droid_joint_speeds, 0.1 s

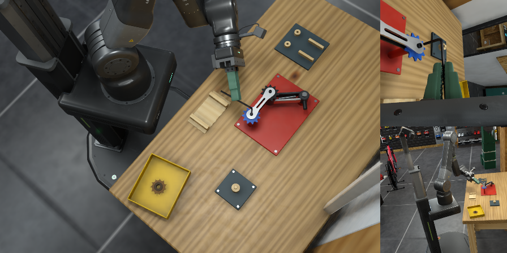R joints -36 35 132 -73 70 -84, 397 -28 131, 37 -84 -40, -15 -47 87, 3. Torso joints 459. Camera 494 -456 1109, -18 31 -94, 96 28 -9

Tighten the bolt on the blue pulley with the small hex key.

[-0.01, 0.05, 0.00, -0.01, -0.01, 0.05, 1.00, 0.000]
